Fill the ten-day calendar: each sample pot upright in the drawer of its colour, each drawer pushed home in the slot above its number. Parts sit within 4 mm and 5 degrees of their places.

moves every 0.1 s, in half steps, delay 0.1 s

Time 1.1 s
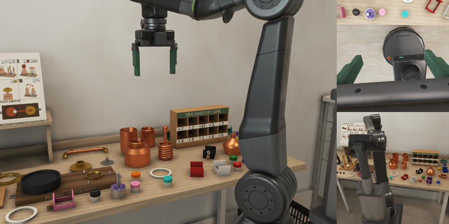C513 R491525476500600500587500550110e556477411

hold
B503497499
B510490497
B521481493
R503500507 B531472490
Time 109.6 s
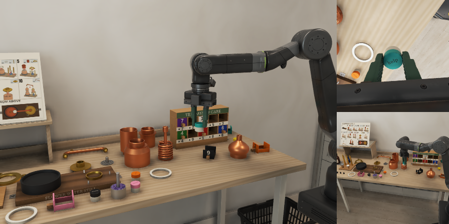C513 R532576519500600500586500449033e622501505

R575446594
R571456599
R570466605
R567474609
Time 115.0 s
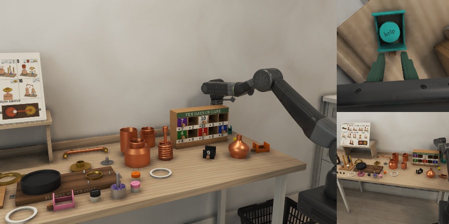C513 R571620655508600499491500400028e611542576

R506522499
hold
hold
R503498499501500498472
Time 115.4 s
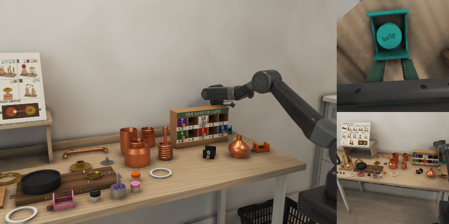C513 R571626655508600499491500400028e610543577

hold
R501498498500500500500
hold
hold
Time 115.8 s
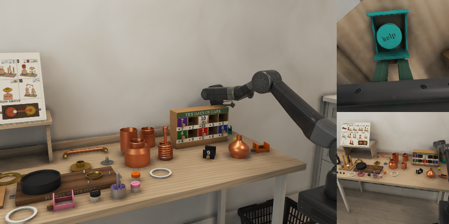C513 R571626655509600499491500400013e610543577

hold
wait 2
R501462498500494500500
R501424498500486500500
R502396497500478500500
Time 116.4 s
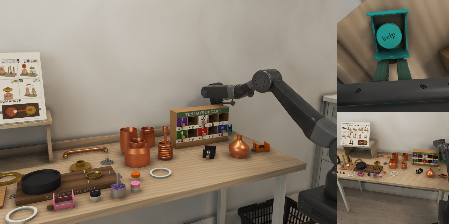C513 R571618655508600500496500400014e611541576

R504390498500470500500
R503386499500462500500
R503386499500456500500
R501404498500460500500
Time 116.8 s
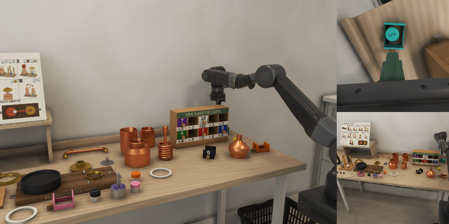C513 R572598655508600502519500402000e613536574

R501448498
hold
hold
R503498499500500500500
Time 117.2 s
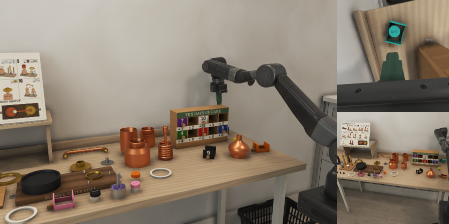C513 R571588655508600503532500405000e613536573

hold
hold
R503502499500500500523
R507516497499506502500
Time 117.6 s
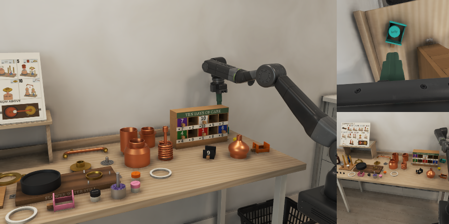C513 R572588655508600503532500405000e613536573

R511532498499512504540
R516540498499516504540
R516544498499520504540
R516550498498524506539
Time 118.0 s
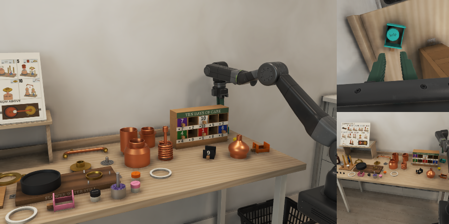C513 R574595655506600502523500403036e615534573

R517554497499528509500
R517556497500526507500
R517552497498522506500
R511534498499512504500
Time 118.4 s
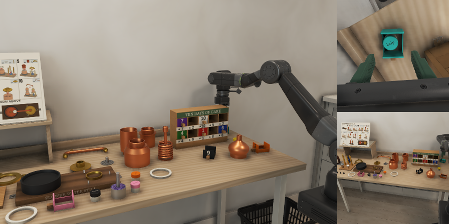C513 R577607654501600500504500400064e618532573

hold
hold
hold
R500522500
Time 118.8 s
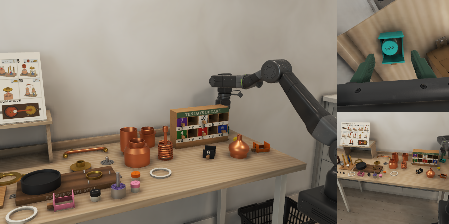C513 R578610654500600500501500400064e618531573

R501544498
R501556498
R503552499
R503542499
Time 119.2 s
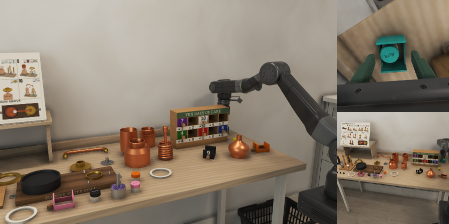C513 R578620654500600500501500400064e618533575

R501530498
R501514498
R501504498
hold
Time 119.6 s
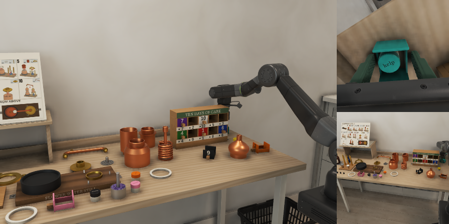C513 R578625654500600500501500400064e617536576

R501498498500500500479
hold
hold
hold
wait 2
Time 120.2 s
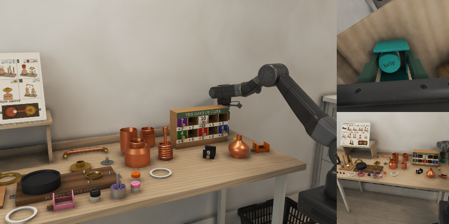C513 R578625654500600500501500400048e617536576

hold
hold
R501466498
R501436498
R502420497
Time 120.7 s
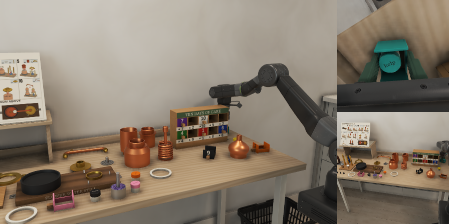C513 R578623654500600500501500400046e617535575

R503422495
R503422495
R503426495
R503428495
